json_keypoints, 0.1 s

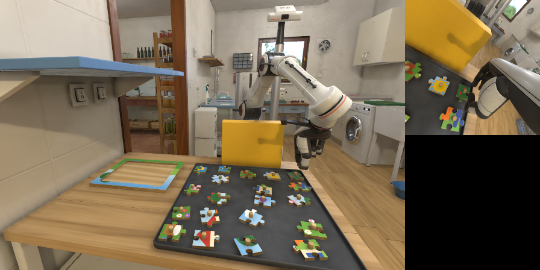R 538 173 60, -5 0 -100, -100 9 5, 9, tips 24 45 155, 25 89 157, 9 62 105, -15 57 94, -30 56 85. Base. Camera 1304 -63 377, -95 -18 -26, -18 98 -1
{"arm": {"points": [544.1, 173.3, 179.6, 553.0, 171.5, 59.1, 523.8, 174.0, 60.4], "thumb": [24.4, 44.6, 154.5], "index": [24.8, 88.9, 157.1], "middle": [8.8, 61.5, 105.3], "ring": [-14.5, 56.6, 94.3], "little": [-30.2, 55.6, 84.8]}, "base": [0.0, 0.0, 0.000]}

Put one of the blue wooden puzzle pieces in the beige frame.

{"arm": {"points": [536.0, 183.6, 163.1, 544.8, 182.6, 42.5, 515.3, 187.3, 44.0], "thumb": [24.4, 44.0, 154.2], "index": [24.6, 87.7, 156.3], "middle": [8.6, 62.2, 105.9], "ring": [-14.6, 56.7, 94.3], "little": [-30.4, 55.9, 84.8]}, "base": [-0.2, -0.2, 0.000]}
